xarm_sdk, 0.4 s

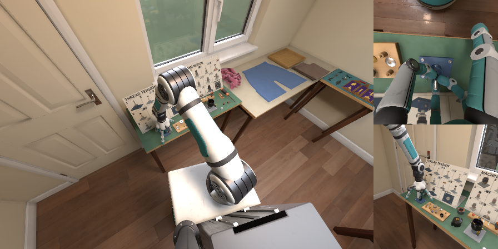R 551 208 33, 0 0 -100, 54 84 0, 7, tips 0 -11 132, 100 -32 139, 7 9 133, -7 10 133, -100 -32 139. Camera 11 171 906, 53 -14 -84, -24 -97 0
arm.set_servo_cartesian([550.8, 207.8, 32.9, 180.0, 0.0, 147.2])
arm.set_gripper_position(37)
arm.move_thumb(0.0, -10.6, 132.1)
arm.move_index(99.7, -32.4, 139.3)
arm.move_middle(6.9, 9.2, 132.6)
arm.move_ring(-7.4, 9.7, 132.8)
arm.move_little(-99.9, -32.3, 139.4)

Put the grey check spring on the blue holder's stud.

arm.set_servo_cartesian([550.5, 207.5, 28.1, 179.9, 0.0, 147.2])
arm.set_gripper_position(16)
arm.move_thumb(0.0, -9.6, 130.8)
arm.move_index(98.3, -31.8, 140.0)
arm.move_middle(5.6, 8.1, 131.1)
arm.move_ring(-6.1, 7.8, 131.6)
arm.move_little(-98.0, -31.8, 140.3)
